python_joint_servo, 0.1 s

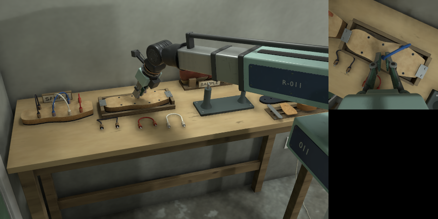R joints 60 78 69 111 0 -49 3, 420 -639 66, 25 -42 -87, -89 -46 -3, 11. Torso joints 704. Camera 622 396 713, -23 -79 -57, -96 27 2
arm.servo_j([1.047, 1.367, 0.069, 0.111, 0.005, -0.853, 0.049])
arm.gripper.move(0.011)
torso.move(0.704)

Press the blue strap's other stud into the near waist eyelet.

arm.servo_j([1.010, 1.367, 0.064, 0.106, -0.041, -0.848, 0.094])
arm.gripper.move(0.000)
